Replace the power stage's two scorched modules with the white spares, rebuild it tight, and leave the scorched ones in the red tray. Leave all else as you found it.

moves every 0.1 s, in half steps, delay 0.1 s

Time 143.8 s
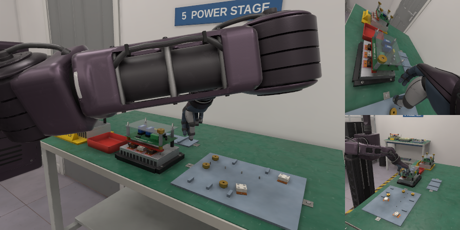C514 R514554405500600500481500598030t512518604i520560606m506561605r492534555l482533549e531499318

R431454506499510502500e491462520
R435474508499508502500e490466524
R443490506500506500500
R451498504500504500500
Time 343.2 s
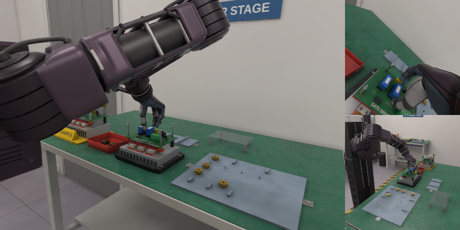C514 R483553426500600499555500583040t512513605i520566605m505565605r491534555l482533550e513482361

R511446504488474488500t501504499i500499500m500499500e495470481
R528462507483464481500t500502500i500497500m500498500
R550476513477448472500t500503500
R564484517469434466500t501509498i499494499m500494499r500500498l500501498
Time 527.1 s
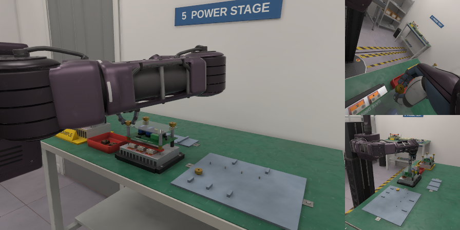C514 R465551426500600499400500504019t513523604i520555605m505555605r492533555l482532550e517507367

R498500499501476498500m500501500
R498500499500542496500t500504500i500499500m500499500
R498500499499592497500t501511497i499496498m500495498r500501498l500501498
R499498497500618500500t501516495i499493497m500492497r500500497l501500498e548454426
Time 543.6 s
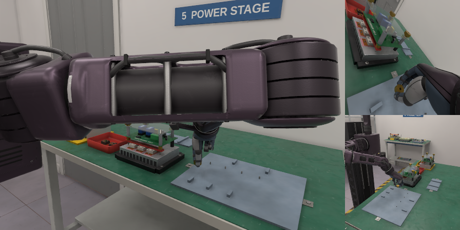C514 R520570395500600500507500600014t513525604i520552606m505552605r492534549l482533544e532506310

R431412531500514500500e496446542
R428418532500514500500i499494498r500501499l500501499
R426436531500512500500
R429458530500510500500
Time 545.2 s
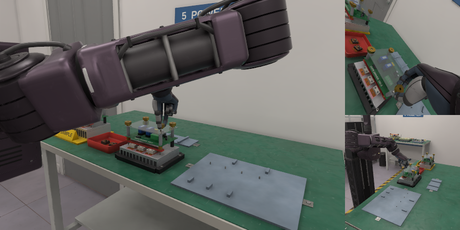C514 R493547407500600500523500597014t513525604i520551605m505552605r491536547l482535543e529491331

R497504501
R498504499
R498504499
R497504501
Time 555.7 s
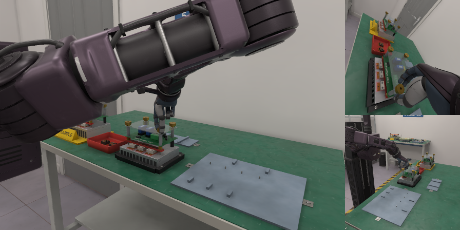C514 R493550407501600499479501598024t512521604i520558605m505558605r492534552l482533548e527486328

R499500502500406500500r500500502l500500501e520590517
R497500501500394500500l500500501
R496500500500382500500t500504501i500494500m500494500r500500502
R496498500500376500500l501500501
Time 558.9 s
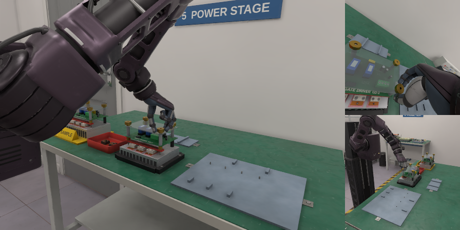C514 R493550407500600499582501557023t512522604i520557605m506557605r492535547l481534543e504464354

R500500500503378499500t500499500i500501500r500499505l501499505e609612386
R501500498500380500500r500500503e576594399
R500498500500392500500m500501500r500500502
R499498502500404500500r500500502
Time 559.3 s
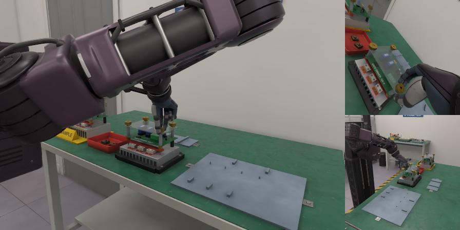C514 R493550407501600499515501599024t512521604i520558605m506558605r492534552l482533548e525482334

R498500503502412501500l500500502e515532474
R499500502502414501500r500500502e520556486
R502500501500414500500e523582500
R500500500500406500500e519590518
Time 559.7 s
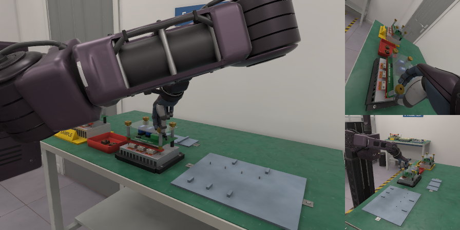C514 R493550407500600500457500590025t512521604i520558605m506558605r492534555l482533550e529490328

R497500501500392500500
R496500500500382500500t501504500i500496500m500496500
R495498501500376500500e484524586
R496498500499396502500t500504500i500496500m500496500
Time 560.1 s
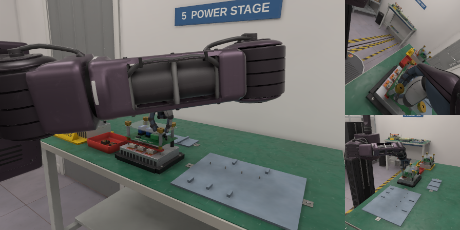C514 R493550407501600500412501548023t512521604i520557605m506558605r492534555l482533550e531504335

R497498501500436500500t500504500i500496500m500496500
R498500499501496498500t500506498i500498499m500498499e499496502
R498500499501558498500t501513496i499495498m499495498r500500498l500500498e512484452
R499500497501602498500t502519493i499492497m499492496l501500498
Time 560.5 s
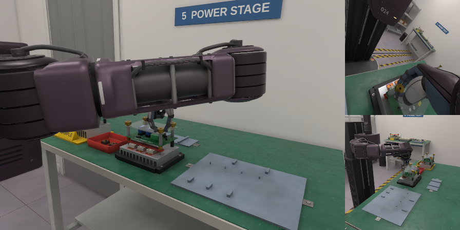C514 R493550408500600500401500510016t513525604i520554605m506554605r492534555l482533550e528506345

R498498499500620500500r500500498
R496498500500618500500t503517494i498490497m500492497r500500498l501500498e506462431
R496498500502610501500r500500498
R496498500502600501500r499500498l500500498
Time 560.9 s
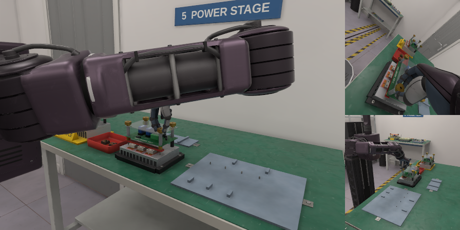C514 R493550407501600499436501577013t512527604i520553605m505553604r492534552l483533547e531500331

R497498501502596501500r499500498l500500498e490454489
R497498501500594500500
R497498501500598500500r500500498l500500498
R497498501500610500500
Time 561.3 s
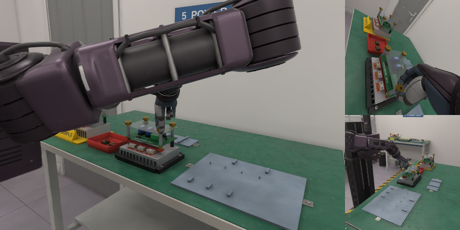C514 R493550407500600499495501600014t512527604i520553605m505553604r491534550l482533545e529492328

R497498501500618500500e470462582
R496498502501624498500r500501498l500501499e441424604
R496498502501624498500e409394611
R497498501499626497500e381388611
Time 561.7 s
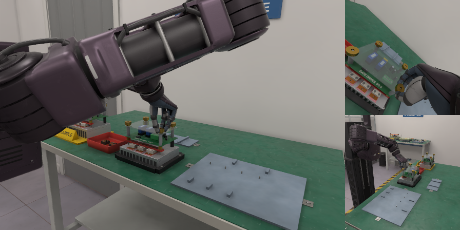C514 R493550407499600500567501575013t512527604i520553605m505553604r492535548l482534543e524484342

R500498500498626499500e366400602
R500498500499628497500e374432588
R500498500501614498500e397462569
R500498500501570498500
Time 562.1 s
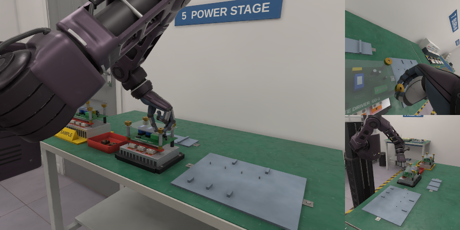C514 R493550407500600500600500500014t513527604i520553605m505552604r492535548l482534543e500465361

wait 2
R498498499
Rt502517494i499492497m500494497r500501500l500501500
R498498499500500500500t501508498i499496499m500497499
Rt500499500i500501500m500501500r500499500l500499500
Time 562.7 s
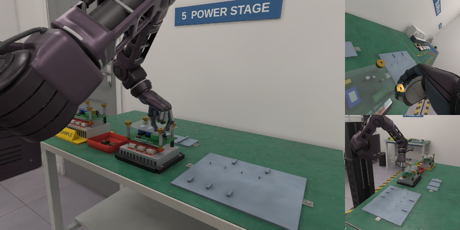C514 R493550407501600500598500479014t512526604i520553605m505552604r492535548l482535543e493464366

R497498501500470500500t500497500i500503500m500502500r500499500l500499500e504490486
R497498501500424500500t500497500i500504500m500504500
R498498499499390502500
R497500498497378501500i500501500e586516421
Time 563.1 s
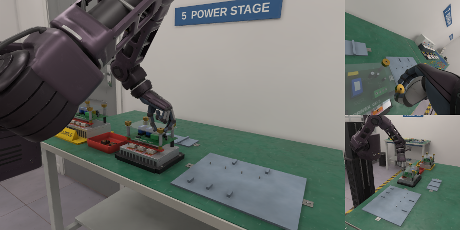C514 R493550408500600500600500500020t512523604i520556605m505555605r492535548l481534543e494462363

R497500498500376500500t500498500m500501500r500500502l501500501e620558406
R497500501502376501500m500501500r500498502l501500503e636596392
R500500500502378501500i500501500r500499504e624616385
R500500500500380500500m500501500e585598395
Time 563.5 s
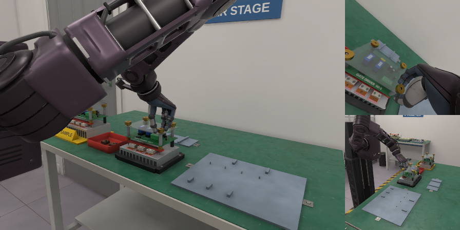C514 R492550407500600499567501574023t512521604i520557605m505557605r492534549l482534544e515471346

R500500500500388500500l500500503
R497500501500400500500r500500502
R499498502502410501500
R501498503502416501500r500500502l500500501e518544481
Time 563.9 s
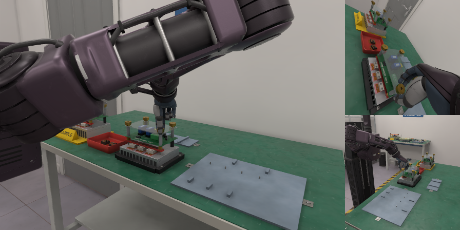C514 R492551407501600499490501599025t512521604i520558605m505558605r492533553l482534548e526484330

R501498503502416501500l500500501e525574494
R500500500500412500500e524592510
R498500499500400500500r500500501
R496500500500386500500t501504500i500497500m500496500l500499501
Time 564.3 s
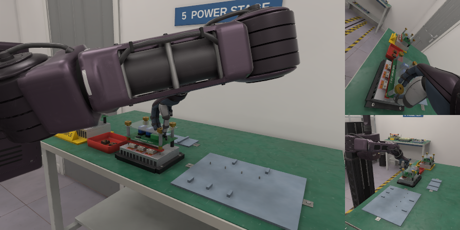C514 R493550407500600499438501578025t512521604i520558605m505558605r492533554l482534549e530496328

R495500501500376500500
R495500501500382500500i500497500m500496500e481522587
R496498500502416501500t500498500i500496500m500497500
hold
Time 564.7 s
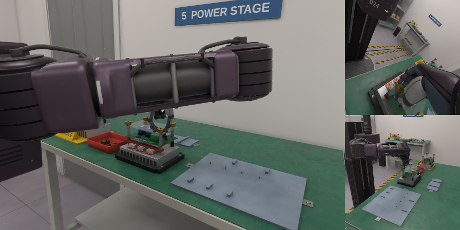C514 R493550408500600500401500511018t513523604i520555605m505554605r492533555l482533550e529505342

R499500497501530498500t500507499i500499500
R500500500499584497500t501516496i499496499m500495498r500501498l501500498e516482433
R499500497499616497500t502521493i499493497m500492496r500500497
R497498498500620500500t503518494i498491497m500491496
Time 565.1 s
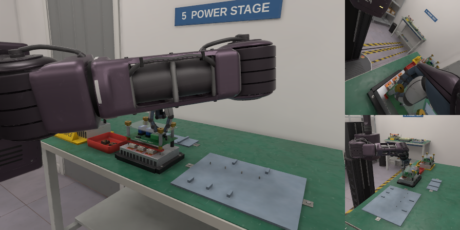C514 R493550407501600500407501537014t512526604i520553605m505553605r492534554l482533549e530504339

R496498500502614501500i498489496m500490495r500500498l501500498e501456440
R496498500502604501500i498490497m500490496r500500498
R496498500500596500500t503518494r500500498l500500498
R496500500500594500500r500500498l500500498e497482498
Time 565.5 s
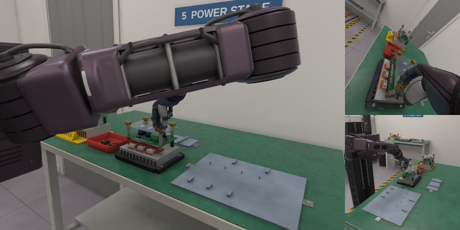C514 R493551407501600499450501587013t512526604i520553605m505552604r492533551l483533547e530496328

R496500500501594498500e500504516
R496498500501602498500r500501498l500501498
R496498500501614498500e480472569
R495498501501622498500e455428596
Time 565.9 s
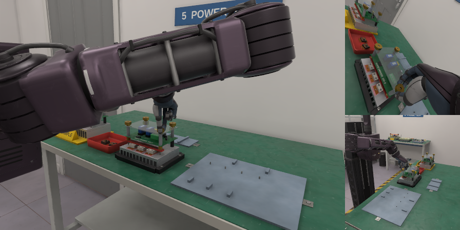C514 R493550407500600499522501598013t512527604i520553605m505552605r492534549l482533544e529494331

R495498501501624498500e423394610
R497498501499624497500t505517494r499501499l500501499e393382614
R497498501499624497500e372390606
R497498501499626497500e367412596
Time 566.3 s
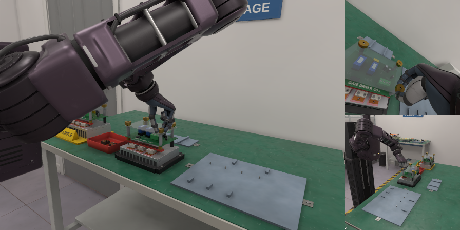C514 R493551407499600500586501550013t512526604i520553605m505552605r492535548l482534543e517477350

R497498501499624497500t503516495i498491497m499491496r500501499e378442581
R497498501499594497500t501507498i499496499m500496499e415472557
R497498501498550499500t499500500i500501500m500501500r500499500
R498498499498484499500t500497500i500502500m501503500r500499501
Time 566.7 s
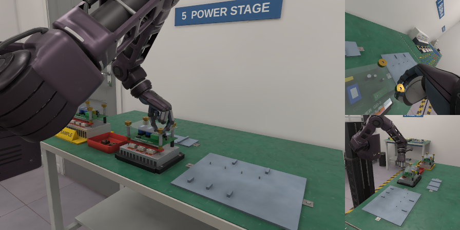C514 R493550407500600500598500481014t512526604i520553605m505552605r491536547l482535543e495464365

R498498499498426499500t500496500i500504500m500504500
R498498499500390500500e543486439
R497500498499376502500i500502500m500502500e580514420
R496500500499374502500t500499500r500500503l500499501e619558405
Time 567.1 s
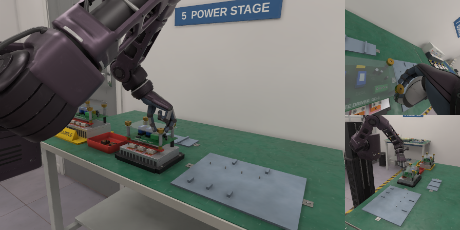C514 R493550408500600500598500520022t512522604i520557605m505556605r492535548l482535543e498463360

R497500501500376500500t500499500m500501500r500499503l500499505e637600390
R502500501503378499500i500501500m500501500l500499504e616606387
R501500498503380499500r500500502e582594393
R498498499500386500500r500500502l500500501
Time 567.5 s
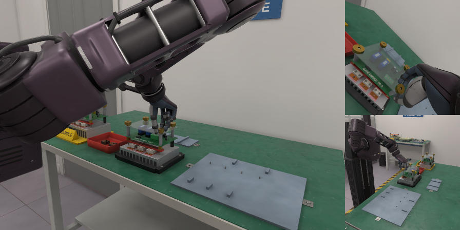C514 R492551407500600499551501586024t512521604i520558605m505558605r492534551l482533547e521477341

R499500502500400500500l500500501
R498498503500412500500r500500502l500500501e514524469
R501500503500414500500l501500501e520550482
R499500502500414500500r500500502l501500501e525576494
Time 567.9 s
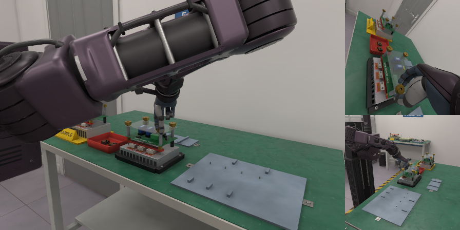C514 R492550407501600499476501597025t512521604i520558605m505558605r492534553l481533548e527485329

R500500500500410500500r500500502l500500501e523590509
R498500499500398500500l500500501
R498500499500384500500t500504500i500496500m500495500
R495500501500378500500
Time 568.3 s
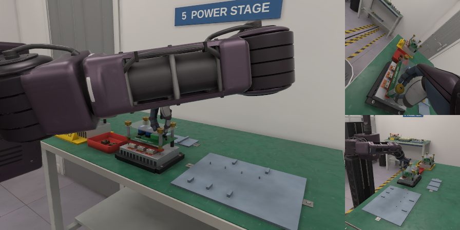C514 R493550407501600499423501564024t512521604i520558605m505558605r492534555l482533549e531500330

R495498501501382503500i500495500m500495500e480518588
R496498500501420503500t500503500i500496500m500497500
R497498501500470500500t501506499m500497499
R498500499499536497500t501514496i499495498m500495497r500500498l500500498
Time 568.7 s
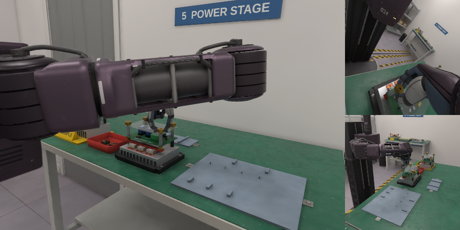C514 R493550407499600500400499503017t513523605i520553605m505553605r492534555l482533550e528505345

R498500499499588497500t502520493i499492497m500492496e516482433
R498500499501616498500t501519493r500500497l501500498
R497498498501622498500t502519493i498491497m499491497l501501498
R496498500501614498500r500500498
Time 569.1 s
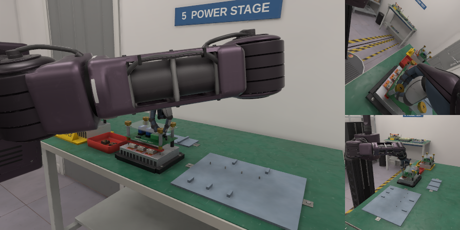C514 R493551407501600499418501557013t512526604i521552605m505552605r492534553l482533547e530502335

R496498500502604501500m500490496r500500498l500500498e495452462
R497500501502596501500r500500498l500500498
R497500501500594500500e489458503
R496498500500596500500r500500498l500500498
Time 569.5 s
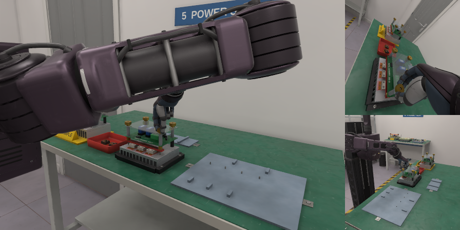C514 R493551407501600500473500596013t511526604i520552605m506552605r492534550l482534545e530494327

R497498501500604500500
R497498501502616501500e476472572
R497500501500624500500t505518494m499490496r500501499l500501499e455440596
R495500501501626498500e422406612
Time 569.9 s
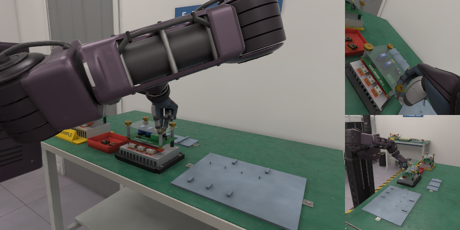C514 R493551407499600499533501594013t511526604i520552605m506553605r492534549l482534543e527489335

R497498501499624497500e391390614
R497498501498624496500e370394606
R498498499498628499500r500501499e365418595
R498498499499624497500e392458576
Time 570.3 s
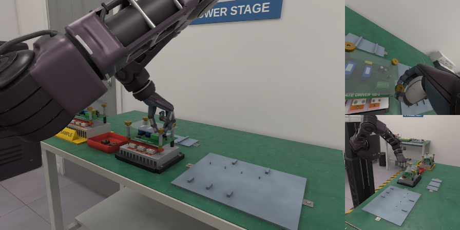C514 R493551407500600500596500529013t512526604i520552605m505552605r492534548l482535543e509470356

R497498501498588499500e434486549
R497498501498542499500t502517494m500492497r499501499
hold
Rt502516494i499492497
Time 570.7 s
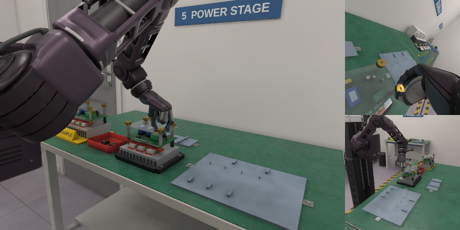C514 R493551407500600500598500479013t513526604i520552605m505552605r491536547l482535543e494464366

hold
R497498501500500500500t501510497i499495499m500495498
R497498501500502500500t500502500i499499500m500499500
R498498499500486500500t500498500i500502500m500502500
R498500499500442500500t500497500i500504500m500504500
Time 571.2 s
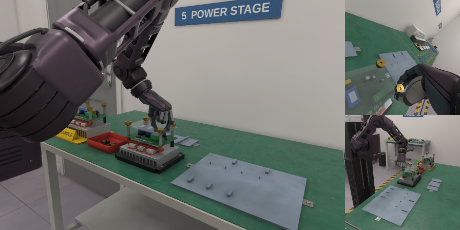C514 R493550407500600500598500479015t512525604i520553605m505553605r491536547l482535543e494464366

R498500499500402500500t500496500i500504500m500504500
R497500498500382500500
R497498498500376500500i500501500e593528413
R496500500499376502500m500501500r500499503l500499503e624572397
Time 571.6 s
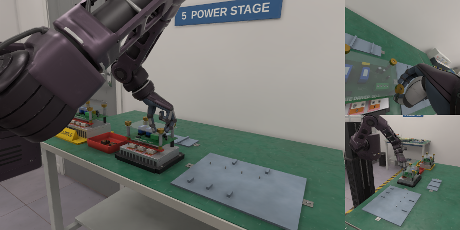C514 R493551407500600500591500542023t512521604i520557605m505557606r491536547l482535543e500463358

R497500501500378500500i500501500m500501500e630608386
R502500501500378500500r500499505e607612386
R503500499500382500500l501498503
R500500500500396500500r500500503e534548434
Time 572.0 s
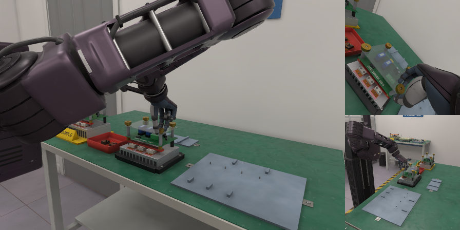C514 R492551407500600499539501592025t512521604i520558605m505558606r491535550l481534545e523480338

R497498501502408501500l501499502
R498498503502414501500r500500502e517538475
R501498503502414501500l500500501e521562489
R499500502500412500500l500500501e524584503
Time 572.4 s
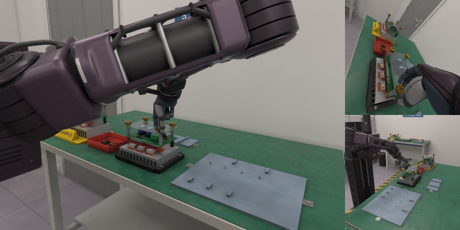C514 R492550407500600499475501597025t512521604i520558605m505558606r491534553l482532548e528487328

R500500500500404500500r500500501l500500501e517586522
R498500499500388500500t501501500i500499500m501498500r500499501l500501501
R496500500500380500500t501505500i500495500m501494500
R495500501500376500500e482522589
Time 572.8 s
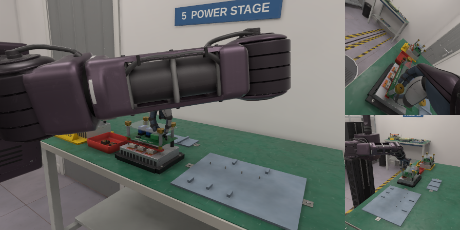C514 R493550407500600500415501553024t512521604i520558605m505557606r491534555l482533550e531502332

R495500501500402500500t500504500i500495500
R496498500500446500500t500503499i500499500m500498499
R499498497501510498500t500512496i499496498m499495497r500501498l501500499e503490488
R499500497501570498500t500520493i499493497m499492496r500500497l501500498
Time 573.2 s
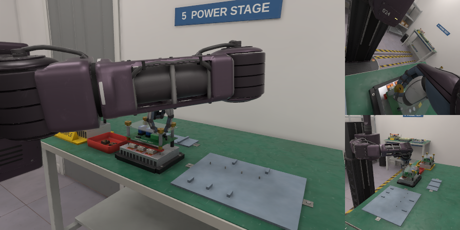C514 R493550408500600500400500503017t514524605i520553605m506553605r491534555l482533550e528506345

R498498499501608498500t500514496i499495499m500494498
R498498499500622500500t501513496i499495499m500493498r500500498l501500498e513468415
R497498501500618500500t502514495i499494498m500492497r500500498l500500498
R496498500502608501500t503516494i498492497m499490496r500500498
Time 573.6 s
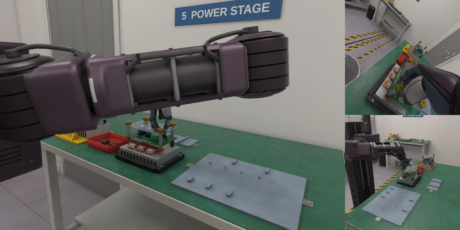C514 R493551407501600499419501558014t512526604i520553605m505553605r491534552l482533548e531502333

R496498500502598501500t503517494r500500498l500500498
R496498500500594500500r500500498e489454496
R497498501500596500500r500501498l500501498
R497498501500600500500
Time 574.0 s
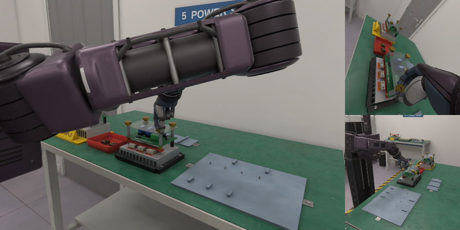C514 R493551407500600499482501598013t512526604i519552605m504552605r492533550l482533545e530493327

R497498501500612500500
R497498501501622498500r500501499l500501499e466456589
R496498502501626498500e436416608
R497498501499624497500e402390614
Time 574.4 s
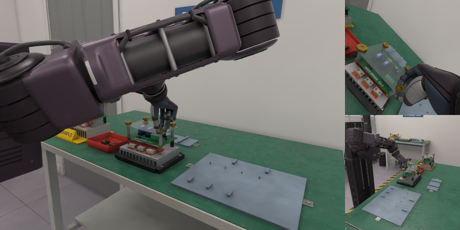C514 R493551407499600500554500584013t512526604i519552605m504552605r492535548l482535544e526488338

R497498501498624499500e376390608
R498498499499626497500r500501499e362406600
R498498499499628497500e376440584
R498498499499606497500t501510497i499496499m501495498e404468564
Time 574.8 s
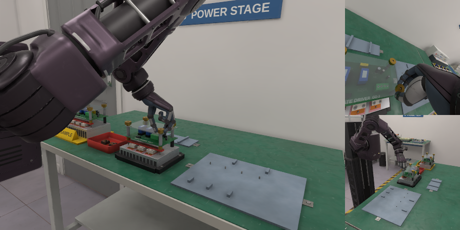C514 R493551407499600500596501527013t512526604i519552605m504552605r492535548l482535543e505468358

R498498499498562499500t500501500i500499500m500499500r500499501
R498498499500502500500t500498500i500502500m500502500
R498498499500442500500t500496500i500504500m499504500
R498498499500398500500e534484446
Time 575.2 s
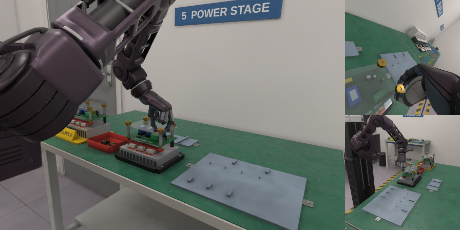C514 R493551408500600500598500482016t512524604i520553605m504553606r492535548l482535543e493464366

R497498498498378499500i500501500e569504427
R497500498497376501500e609542411
R496500500499376502500i500501500m501501500r500500502l500500501e637584395
R499500502502376501500t500499500i500501500l500500502e631612385
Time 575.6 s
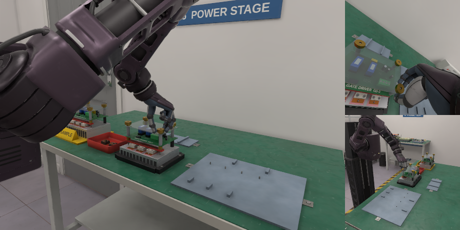C514 R492551407500600499579501562022t512522604i520556605m504557606r492535548l482535543e506465353

R500500500502378501500l501498504e601606388
R501500498500386500500i500501500r500500502l500499503
R500498500500398500500m501501500
R499498502502410501500t501499501r500500502l500500501
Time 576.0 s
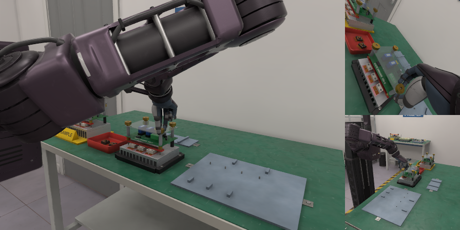C514 R493551407501600499510501599024t512521604i520558605m505558606r492535551l482534547e525483333

R498498503502418501500l500500501e516534477
R501500503500418500500r500500502l500500501e523564488
R500500500500416500500l500500501e525586501
R500500500500406500500r500500502e520588517
